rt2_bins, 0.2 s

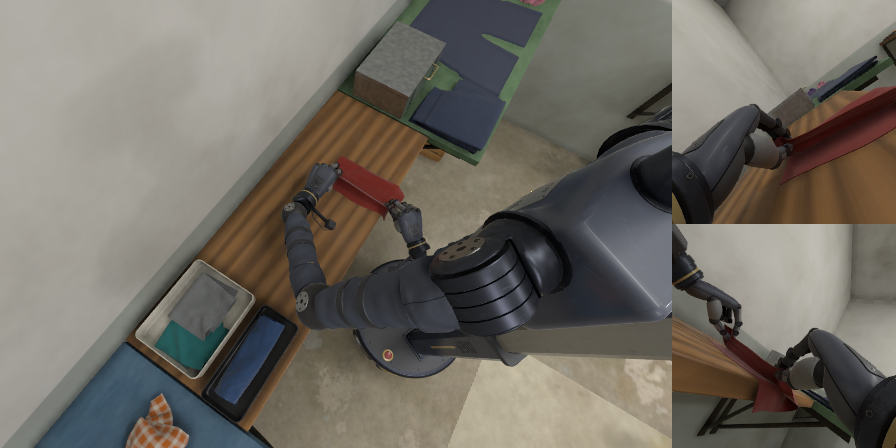R 347 31 30, 89 -15 -42, 42 -7 91, 0, tips 14 41 125, 21 49 125, 8 50 126, -10 43 56, -22 42 51. L 525 118 35, 31 -65 -69, -30 63 -72, 0, tips 16 -43 123, 23 -54 125, 6 -52 124, -10 -43 56, -22 -42 51. Base. Camera 121 445 876, 29 -25 -92, -54 -84 7

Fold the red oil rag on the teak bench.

0 127 130 121 128 130 128 255 128 128 128 128 128 128 128 128 128 128 128 128 128 128 128 127 130 121 128 128 128 254 128 128 128 128 128 128 128 128 128 128 128 128 128 128 128 128 128 128
